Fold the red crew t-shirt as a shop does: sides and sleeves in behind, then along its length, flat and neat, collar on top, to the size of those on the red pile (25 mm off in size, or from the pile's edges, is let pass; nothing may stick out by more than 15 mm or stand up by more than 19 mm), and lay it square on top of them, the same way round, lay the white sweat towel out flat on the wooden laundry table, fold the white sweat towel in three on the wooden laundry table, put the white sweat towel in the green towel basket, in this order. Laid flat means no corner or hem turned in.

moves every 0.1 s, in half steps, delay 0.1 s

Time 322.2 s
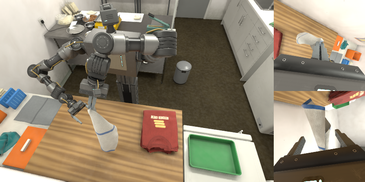C552 R406721364575524439563501578096e306683442 L440638334467587463406466505003e523586375

R510526512498536495495 L478486501506488506500
R510524508495536496500 L478486501506486506500e478492509
R512524507495536496497 L477488500506486506500e476488513
R515522505494534498500 L476488502506488506500
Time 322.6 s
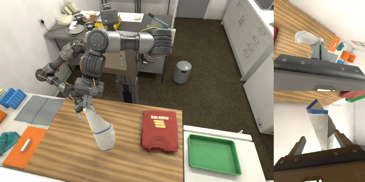C552 R408726366558519421580500560088e311697447 L436636334466587464408462495003e518585376

R516520504492534497500 L476486502505488508500
R516522502492536497500 L476486502505488508500
R518522502492536497495e596602524 L477488500506488506500
R521520501494536498500e604596523 L478486501504488506500
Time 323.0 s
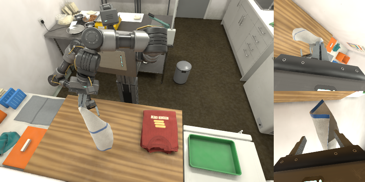C552 R411730366538515409592500539083e323716451 L431633335465587464410458486003e514584377

R521518501494536498500e613588524 L478488503504486506500
R520516499494534498500e612576526 L478488503504488506500
R518514498494528498497e601560522 L480490501504490506500e479492511
R516510497494524498500e586546516 L485490501504492506500
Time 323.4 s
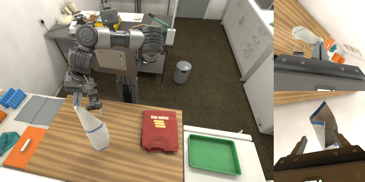C552 R415734367517512402599500517080e344732456 L426631335465587464413456478003e509583378

R513508498496520501500 L489492500503492503500
R511504500496516501500 L492494499503494503500
R509504499498510499500e544518518 L494496500
R504502499498506499500e524510515 L496498501
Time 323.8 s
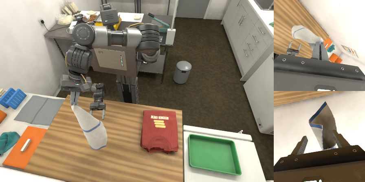C552 R417736366504509400600500504080e359740459 L424630335464587465415454473003e506582380

L497498501500498500500
hold
hold
hold
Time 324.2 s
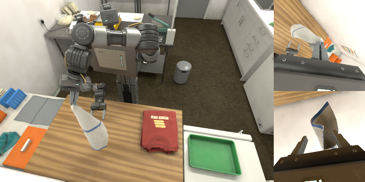C552 R418736366503508400600500503080e362741461 L424630335465587465416454472003e506582380

hold
hold
hold
hold
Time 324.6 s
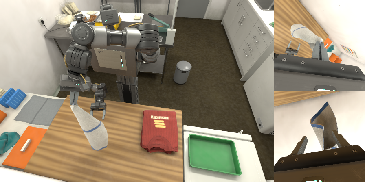C552 R418736366503508400600500503080e362741461 L424630335465587465416454472003e506582380

hold
hold
hold
hold
hold
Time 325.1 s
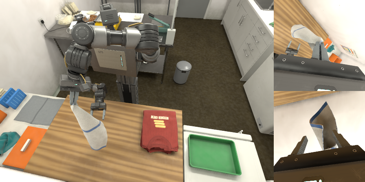C552 R418736366503508400600500503080e362741461 L424630335465587465416454472003e506582380

hold
hold
hold
hold
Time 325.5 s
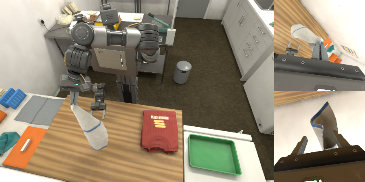C552 R418736366503508400600500503080e362741461 L424630335465587465416454472003e506582380

hold
hold
R501500479500504500500
R502498458500510500500
R503498439498514499500
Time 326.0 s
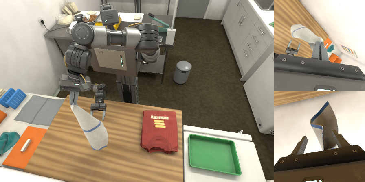C552 R418736364501508400600500501080e363741460 L423630335465587465416454472003e506582380

R505498434497514501500
R504498431497514501500e557504465
R502498435498514499495e559504472
R498500448498512499500
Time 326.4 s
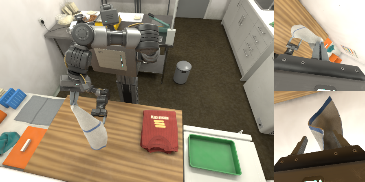C552 R419735351491506401600500491080e373742452 L424630335465587465416454472003e506582380

R497500461498510499475
R496500475
R498500487
R498500495
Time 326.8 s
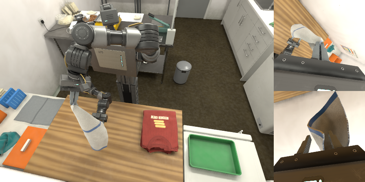C552 R418735343485505401599499485055e380742448 L424630335465587465416454472003e506582380

hold
hold
R499500502500500500480
hold
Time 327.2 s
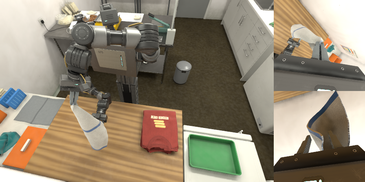C552 R418735343486505401599499486055e380742447 L424630335465587465416454472003e506582380

hold
hold
hold
hold
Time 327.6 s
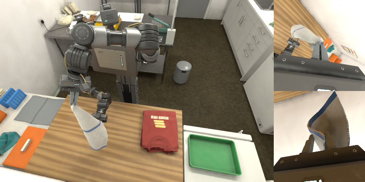C552 R418736343486505401599499486035e380742447 L424630335465587465416454472003e506582380

R502500501500500500480
hold
hold
hold
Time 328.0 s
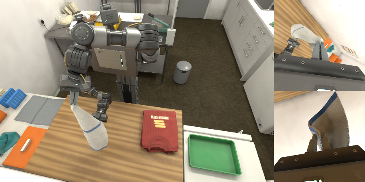C552 R418736343486505401599499486015e380742447 L424630335465587465416454472003e506582380

R500498500500500500493
R500498500500500500493
R500500500500500500495
R500500500
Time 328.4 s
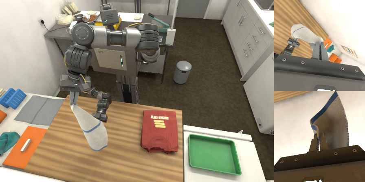C552 R418735343486506401599499486006e380742447 L424630335465587465416454472003e506582380

hold
hold
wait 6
R493498502503498503500 L504502501500502500500
R486498503505496504500 L508504501498506499500
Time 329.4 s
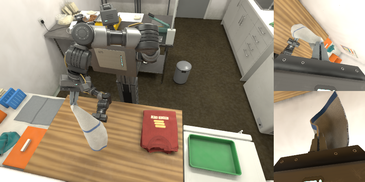C552 R418736343486506401599499486003e380742447 L424630335465587465416454472003e506582380

R476496506506492506500 L514506503496510501500
R472496507510488508500 L518508502496512501500
R465494509513486511500 L524512504494516500500
R458492510514484514500 L528516506494520500500
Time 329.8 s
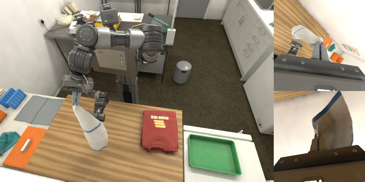C552 R414735344490510401599504490003e373741448 L426631335463586465414454478003e510582379

R448488513515480516500e396468500 L531520507492526499500
R443484516519478518500e378454496 L536524507490528498500
R443484516521476518500e370438494 L536526507490530498500
R443482516521476518500e369424493 L536528507490530498500
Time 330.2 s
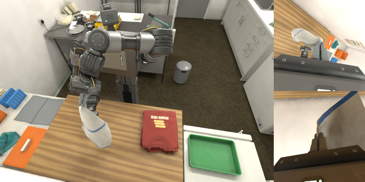C552 R404733346501520402599514504003e353735448 L432635336458584466412454495003e521585376

R446482514521476518500e363404491 L533530508490530498500
R448480515521476518500e364384487 L533532508490530498500
R450480516521476518500e372366483 L531534509490530498500
R451478516521476518500e384352479 L529534508490530498500
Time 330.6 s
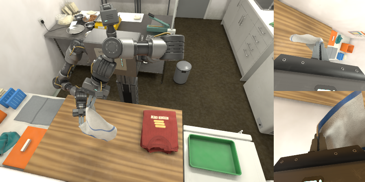C552 R394729349512534407594525522003e328718447 L439641338452582469412455516003e532590373

R451480516524476517500e406352477 L526536510488530498500
R451480518524476517500e427360478 L524536509489530500500
R453482519524476517500 L522538510489530500500
R455480518523476519500 L522538510490530498500
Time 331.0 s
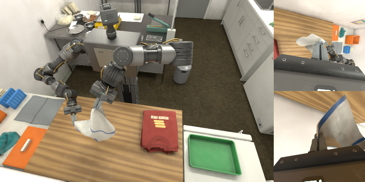C552 R384725352521549415586532539003e309691443 L444648339447581474417458537003e542596371

R457478514525476520500 L519538511488530498500
R458476515525476518500 L517542511490530498500
R458474515525476518500 L515544512490530498500
R462472516523476519500 L517546511490530498500e528528493
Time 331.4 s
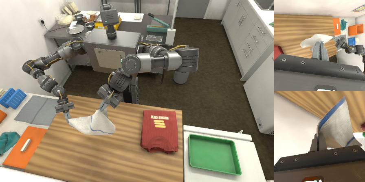C552 R375720356526563427574535557003e303673441 L448656341443579479426462556003e548602369

R462468516523476519500 L515548512489530500500
R464468517521478518500 L515550512489530500500
R464466517521478518500 L515554512490530498500
R467464516523478519500 L515554512488530498500
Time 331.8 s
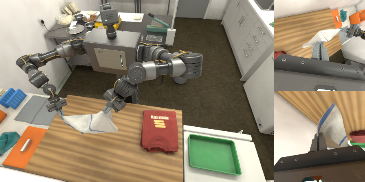C552 R367714359527577442560534573003e301661440 L451666344440579485439467572003e554609368

R467460516523476519500 L513556511488530498500
R469460516523476519500e509440476 L513558511489530500500e508524495
R470460517522476516500e511432476 L511560510490528498500e512534491
R472458518521478518500e515428476 L510558512489528500500e510538491
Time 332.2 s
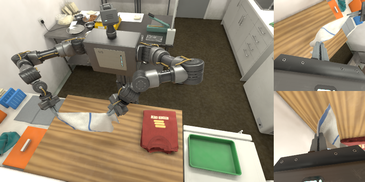C552 R360707362525587458543529585003e302651436 L453677346439578492455474586003e557615366

R475460516520480516500e516432478 L510558514490526498500e509544488
R478464513518482515500e518436479 L507550511492524499500e503530491
R483472511515484512500e517448483 L503542510492520499500
R486476510511486510500e516458485 L502534507494516500500
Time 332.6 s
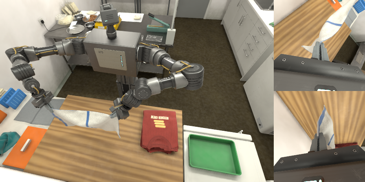C552 R355699365519594473528521594003e305638432 L455688348438578497471480594003e558623364

R489482507510490508500e512466490 L502526507496512499500
R491486507506492506500e512474491 L501520504498510499500
R497490503503496503500e506486496 L501510503498506499500
R499496502e503494499
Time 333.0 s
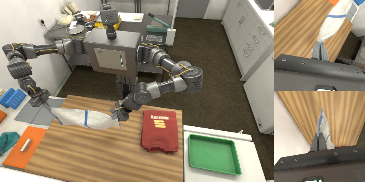C552 R352695367515597481520516597003e308631430 L455694349438579501480483596003e558626363

hold
hold
hold
hold
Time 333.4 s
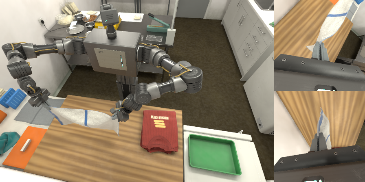C552 R352694367515597481519516597003e308630430 L456695349439579501480484597003e558626363

hold
hold
hold
hold
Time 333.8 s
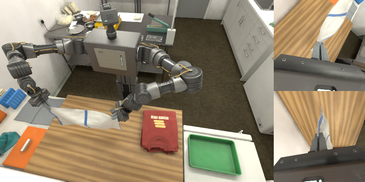C552 R352694367515597481519516597003e308630430 L456695349439579501480484597003e558626363

hold
hold
hold
hold
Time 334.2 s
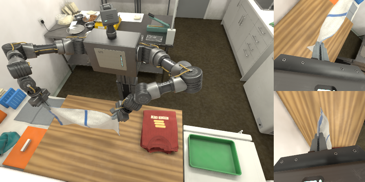C552 R352694367515597481519516597003e308630430 L455695349439579501480484597003e558626363

hold
hold
hold
hold
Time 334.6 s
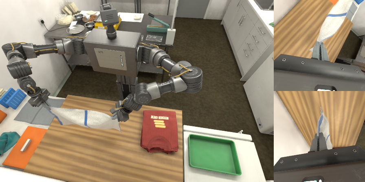C552 R352694367515597481519516597003e308630430 L456695349439579501480484597003e558626363

hold
hold
hold
hold
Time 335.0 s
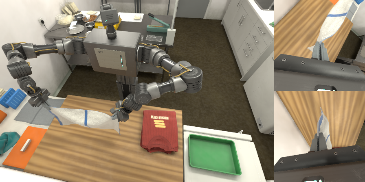C552 R352694367515597481519516597003e308630430 L455695349439579501480484597003e558626363

hold
hold
hold
hold
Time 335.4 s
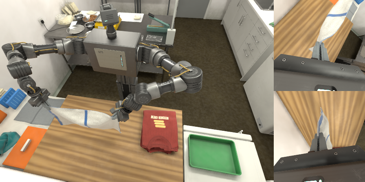C552 R352694367515597481519516597003e308630430 L455695349439579501480484597003e558626363

hold
hold
hold
hold
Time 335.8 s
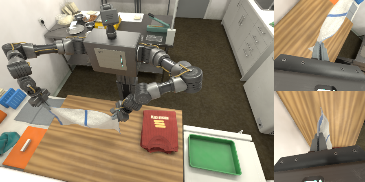C552 R352694367515597481519516597003e308630430 L456695349439579501480484597003e558626363

hold
hold
hold
hold
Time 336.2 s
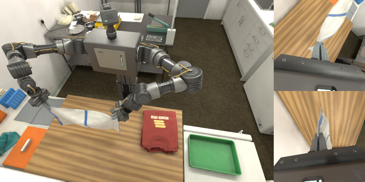C552 R352694367515597481519516597003e308630430 L455695349439579501480484597003e558626363

hold
hold
hold
hold
hold
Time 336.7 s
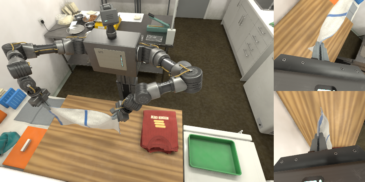C552 R352694367515597481519516597003e308630430 L455695349439579501480484597003e558626363

hold
hold
hold
hold
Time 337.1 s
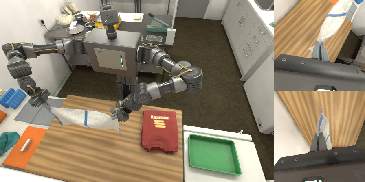C552 R352694367515597481519516597003e308630430 L456695349439579501480484597003e558626363

hold
hold
hold
hold
hold
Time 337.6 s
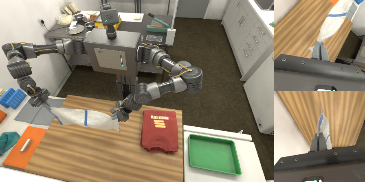C552 R352694367515597481519516597003e308630430 L455695349439579501480484597003e558626363

hold
R500502506 L498502506
R497506514502498501500e497494509 L498506512
R494510523504498499500e494488517 L497510520
R494512530e491484524 L497512526
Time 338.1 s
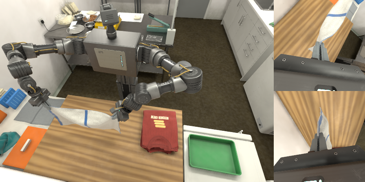C552 R352695368515597482519516597003e308630431 L455695350439579501480484597003e558626362

R493516538504500499500e490488528 L495516532502502501500
R491522542504500499500e489492530 L493520536
R488526545507500498500e485504531 L492526535
R486528546507498498500e485510529 L491530537502500501500
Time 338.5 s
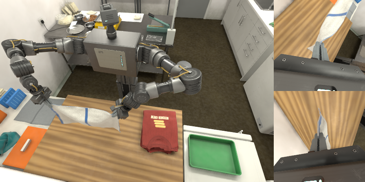C552 R350699375515598484519513597003e306627436 L454698356438579502481483597003e557628362

R484532545509498499500 L490532535503502499500
R486534539509498499500 L488532532503502499500
R486534533509500499500 L489532526
R487534529509500499500 L490534522502500501500
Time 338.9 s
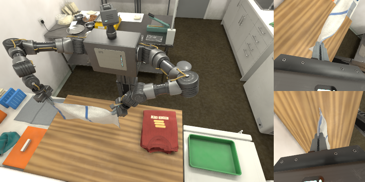C552 R347705383516598489518508598003e303630441 L452705363439579503481482597003e554631359

R487534525 L491534518504502501500
R487534519506498500500 L490534516
R486534514507498498500 L490534511
R486534510509500499500 L488534509502500501500
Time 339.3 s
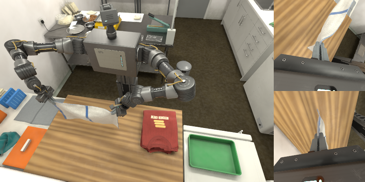C552 R345712388517598493518503598003e301634443 L450712366438579505482480596003e551637357

R486536503 L489536502504500499500
R488536498 L488536498506498500500
R488538493 L487538489506498500500e482522491
R486536486 L486538484504498499500e482520491
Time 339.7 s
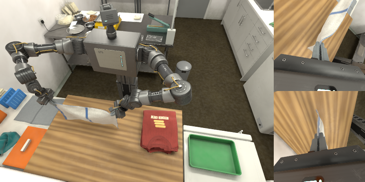C552 R342719389517598497518500598003e301638443 L447719367439579506481478596003e548642355

R487536483 L488536481505498498500
R488538481 L489538479507496498500
R490540480 L489538477506494500500
R494540476498500499500 L492540476506492500500
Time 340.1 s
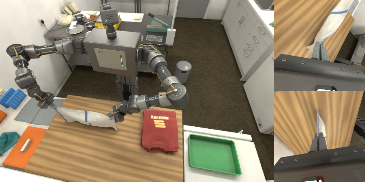C552 R339726386517598497518500598003e301641440 L445726364439579508479474594003e545647354

R496540475496500499500 L494538475506490500500
R494538475e504514484 L494536475509490499500
R492540474496500499500e507514481 L492536474509490499500
R493540472497500497500 L491536471507490498500
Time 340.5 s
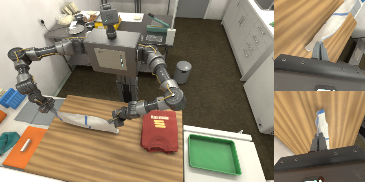C552 R338735381518598496518501598003e302645437 L443734358439579508473470591003e543653353

R492542469497500497500 L493540468506488500500
R493540466 L493540466506488500500
R494540464496500499500 L493538466506488500500
R494540464496500499500 L491536465507490498500
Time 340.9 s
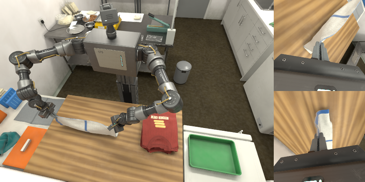C552 R336743375520598494518503598003e304649432 L442742352439579508467465588003e540659352

R493542461496500499500 L492538463507490498500
R492540459496500499500 L491538461509488499500
R490542456 L492538459506488500500
R490542456496500499500 L492538457506488500500
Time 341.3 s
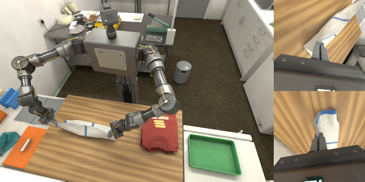C552 R335751367521597492518505598003e308654426 L440750345439579508460461583003e536664352

R491542454 L492538457506490500500
R492542452496500499500 L491540454507488498500
R491544450496500499500 L490538452507488498500
R491544450496500499500 L490538452507488498500
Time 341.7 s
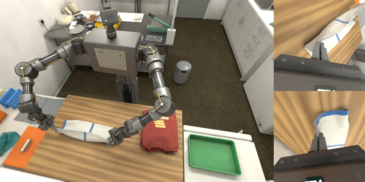C552 R333760358522597490518506598003e313660418 L438757336438578507454457578003e531670352

R490540452496500499500 L491534454506490500500
R492534457 L493532459504492499500
R495528462498500499500 L493526466504492499500
R496524469498500499500 L496520471504492499500
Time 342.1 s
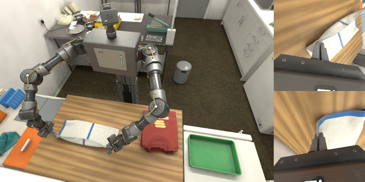C552 R331768348523596488518508598003e321667410 L436765327438578506449454573003e524675353

R496518477 L497514480
R495514483498500499500 L497510484503496499500
L498506493
hold
